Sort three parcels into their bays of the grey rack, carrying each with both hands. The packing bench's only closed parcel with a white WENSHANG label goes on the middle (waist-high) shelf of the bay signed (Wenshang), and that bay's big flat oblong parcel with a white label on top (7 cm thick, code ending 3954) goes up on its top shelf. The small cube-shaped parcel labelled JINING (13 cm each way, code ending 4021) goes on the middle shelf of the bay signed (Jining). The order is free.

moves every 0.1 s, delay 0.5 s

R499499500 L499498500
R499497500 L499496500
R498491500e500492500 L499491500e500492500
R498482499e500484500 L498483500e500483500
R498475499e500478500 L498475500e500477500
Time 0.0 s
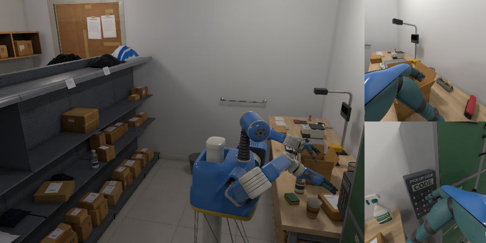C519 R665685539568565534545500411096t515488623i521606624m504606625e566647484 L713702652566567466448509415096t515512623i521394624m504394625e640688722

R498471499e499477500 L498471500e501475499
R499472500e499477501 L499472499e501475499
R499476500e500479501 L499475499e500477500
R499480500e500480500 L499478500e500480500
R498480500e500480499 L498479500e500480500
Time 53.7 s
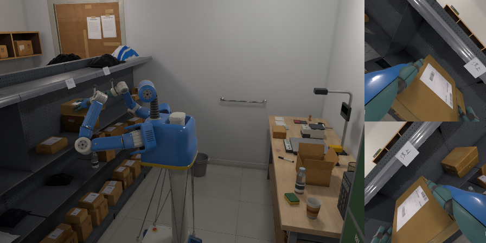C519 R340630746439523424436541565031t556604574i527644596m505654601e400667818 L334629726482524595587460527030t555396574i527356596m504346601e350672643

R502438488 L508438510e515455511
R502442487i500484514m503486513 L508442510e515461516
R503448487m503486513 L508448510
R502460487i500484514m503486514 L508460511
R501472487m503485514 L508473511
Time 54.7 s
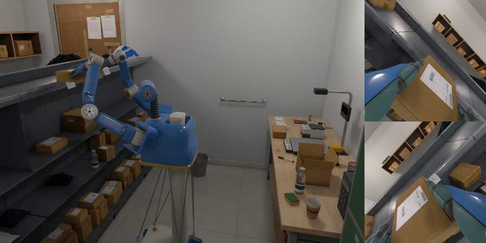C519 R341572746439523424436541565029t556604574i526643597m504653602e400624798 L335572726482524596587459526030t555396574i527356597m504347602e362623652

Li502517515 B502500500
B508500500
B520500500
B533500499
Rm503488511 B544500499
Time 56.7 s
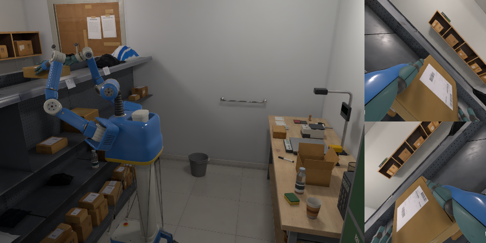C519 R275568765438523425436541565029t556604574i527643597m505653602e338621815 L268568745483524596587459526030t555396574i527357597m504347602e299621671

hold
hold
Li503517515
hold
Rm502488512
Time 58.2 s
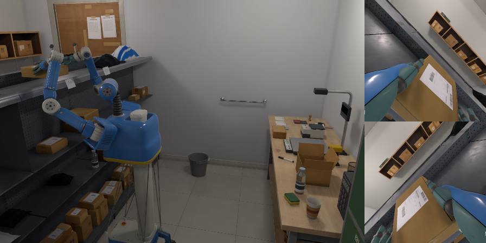C519 R272567766438523425436540565030t556604574i527644597m504654602e334622815 L265567746482523596588459526030t555396574i527357597m504347602e295621673

R499514487i500484514 L505515511
R502511486 L507512511m501512512
R502509486 L508509510502507501500i502516515
R502506487 L508506510
R502504487 L508504511502507501500i501517515
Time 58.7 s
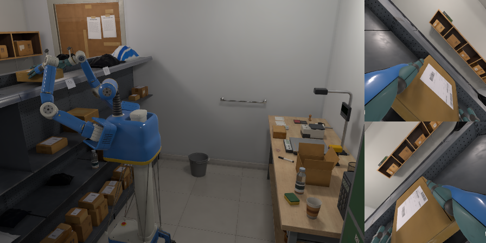C519 R262574768439523424435540564029t556604574i527643597m504653602e330629817 L255574748481523595587459528030t555396574i527356597m504347602e292628672

R501503487i499485513 L507504511m498512512
R500502487498492501500
Ri497485513m499489511 Li498516514m496511511
hold
Ri496486513m498489511 Li497516514m495511510
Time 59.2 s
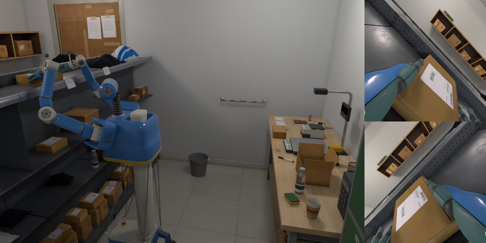C519 R260582768439523424435540564029t556604574i528643598m506653603e329634820 L254582748480523595587460528030t555396574i529356597m507347602e289634670

Ri496486513m498489511 Li497515514m495510510
R498501488i496486513 L504501511i496515514m494510510
R499501490i496486513m498489511 L504501510i496515513
R500500494i496486513 L503500506
R500499498i495486513m498490511 L502500502i497515513m495510510
R501498502m498490510 L501499498m496509508
R503497506m499490509 L500498494m497508507
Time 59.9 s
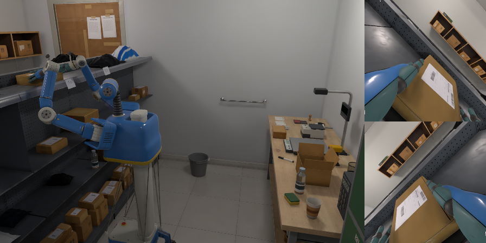C519 R261582768439523424434538564029t556604574i529643597m506653602e329635821 L255582748480523595588462528029t555396574i529357597m506347603e288635669

R506496508m499494505 L502496490i498511509m498507506
R510494509i498494505m500497502 L505493487i498510508m499505505
R519488507i499497502m501501499 L514488485i499506504m500503503
R530482504m501505495 L525483484i500502502m502493494
R541479498i502509492m501508492 L537479484i501492494m503490490
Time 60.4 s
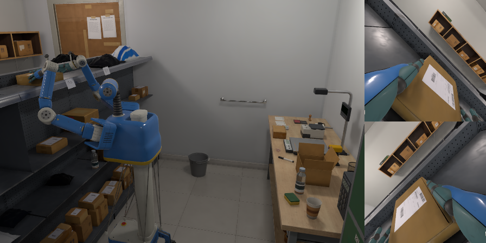C519 R261582770441523423432538563026t556604574i526639601m504649607e330636822 L254582746482523596588461526025t555396574i526361602m503351607e288635668

R548479494i503511490m501508492e514483505 L546479485i502487490m503490490e512480485
R552483491i503509492e524481513 L551483486i502489490e518476474
R555488489i502505494e530481518 L554488485i501494493e522477466
R557493488e533483519 L556493485i501497496e524479466
R557496488i500502498e537483519 L557495485i501497497e524481470
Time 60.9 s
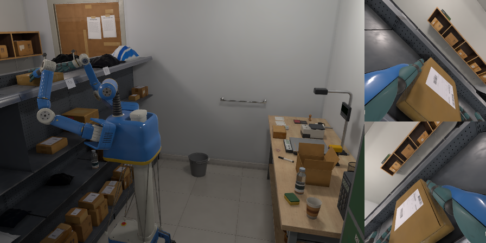C519 R266579774444521420430540560019t556604574i523631609m503645611e332634824 L256579740486522597589460522017t555396574i524372610m501358613e289634665

R553498489e534485515 L552497487e523484475
R547498491e531487511 L546498489e521486481
R534498494e522490506 L534498492e517489486
R522498496 L522499494i500500499e512493490
R511499497 L511499497e507496494
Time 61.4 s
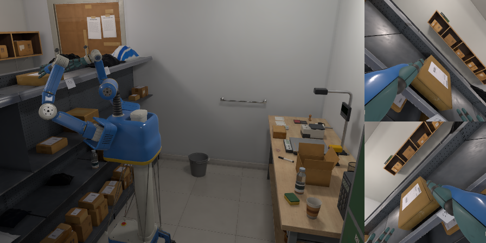C519 R294571770444521420430540559029t556604574i527642598m504653602e345625831 L283571732486521597589460522029t555396574i526359599m504347602e299622652

Li499500500
hold
Li500500501
hold
hold
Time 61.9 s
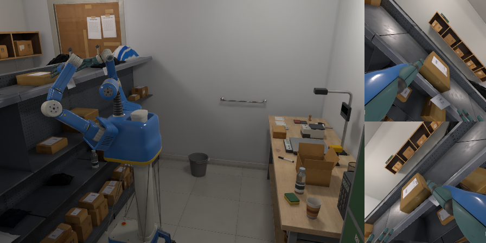C519 R314571766444521420430540559030t556604574i527644597m504653602e358618836 L304570727486521597589460522030t555396574i527356597m504347602e309616643

hold
R503498499 L503498499
L503498499
hold
hold
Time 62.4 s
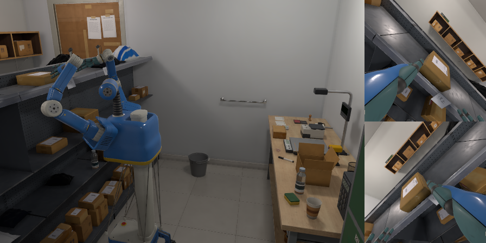C519 R315571765444521420430540559030t556604574i527644597m504653602e359618836 L304571726486521597589460522030t555396574i527356597m504347602e309615642

L502499500
B495497500
B483490501
B470481502
B460474503
